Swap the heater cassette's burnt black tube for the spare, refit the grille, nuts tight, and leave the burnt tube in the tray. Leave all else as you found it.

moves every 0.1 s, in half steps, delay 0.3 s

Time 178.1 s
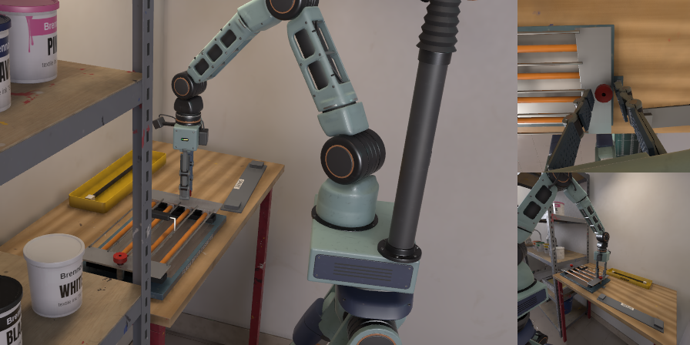C523 R466679642500600500495500600038e523549612

R500500500498390501500
R500500500498390501500
R500500500500390500500
R500500500500388500500
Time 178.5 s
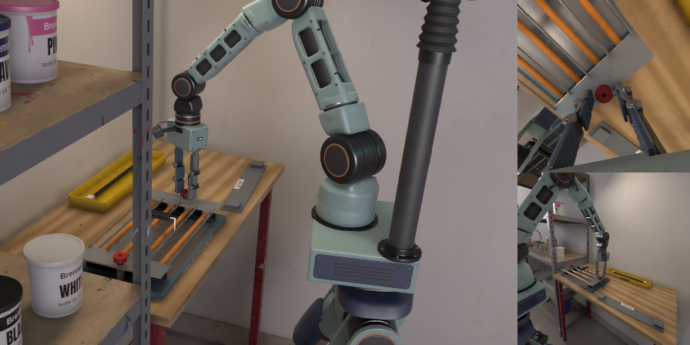C523 R466679642500600500423500564038e526550617

R500500500501390502500
R498500501499390503500
R500500500500396500462
R500500500500428500500
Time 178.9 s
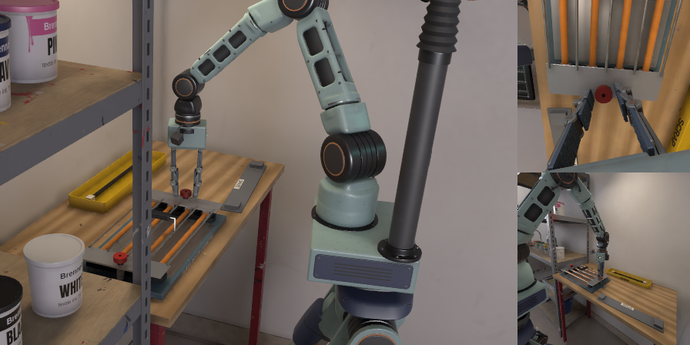C523 R466679642500600500401500485038e530552623

R500500500500474500500
R500500500500534500500
R499500498500584500500
R499500498500606500500
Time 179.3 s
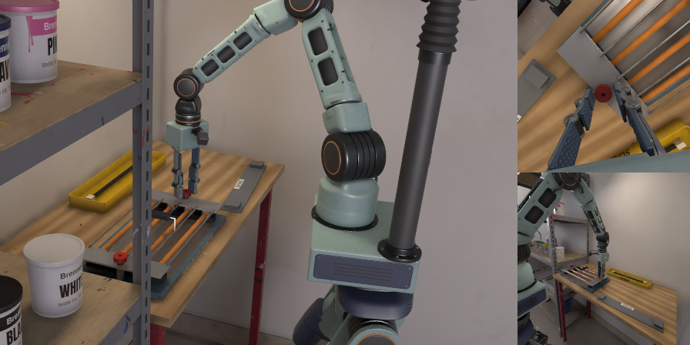C523 R466679642500600500435500424031e533554629

R499500498500606500500
R499500498500608500500
R499500498500608500500e485494478
R499500498500608500500
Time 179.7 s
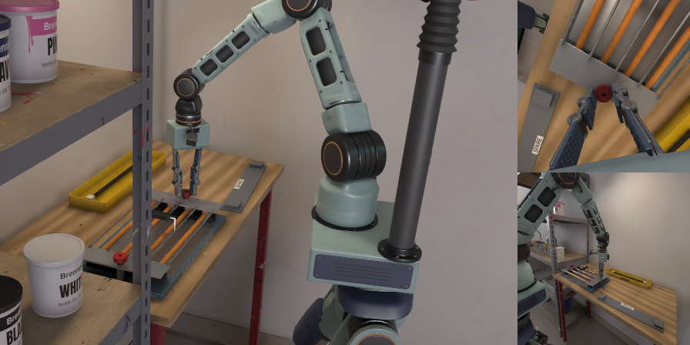C523 R467679642500600500407500463028e531552625

R499500498500608500500
R499500498500608500500
R499500498500608500500
R499502498500608500500
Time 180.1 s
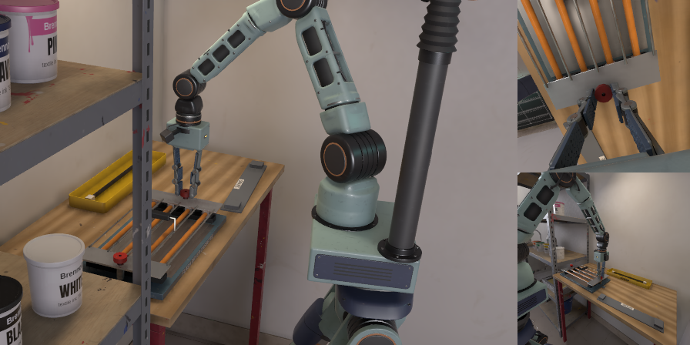C523 R467679642500600500409500542028e528551619

R499502498500608500500
R499502498500608500500
R500502500500608500500
R500502500500608500500
